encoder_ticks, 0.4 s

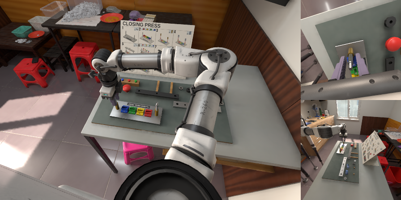R joints 15 99 -96 111 -84 81 -1, 595 301 889, 0 1 -100, 99 10 0, 27. Torso joints 629. Base. Camera 243 22 1414, 60 18 -78, 29 -96 0
2220,3178,957,3316,1097,2967,2041,27,629,0,0,2048

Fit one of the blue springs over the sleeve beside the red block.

2250,3225,1027,3313,1166,3015,2014,38,628,0,0,2048
